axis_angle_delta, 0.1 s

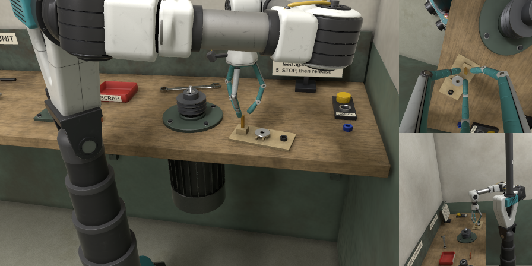R 452 -63 84, 0 0 -100, 86 51 0, 28, tips 0 -20 200, 18 11 199, -18 10 200. Base. Camera -168 -813 598, 46 73 -51, 83 -56 -6

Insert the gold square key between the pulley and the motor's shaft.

position: 0.1 0.0 -0.5; rotation: 0.09 -0.80 -0.59 0.1; gripper: 2.8; thumb: 0.0 0.0 0.0; index: 0.0 0.0 0.0; middle: 0.0 0.0 -0.1
base: 0.0 0.0 0.0
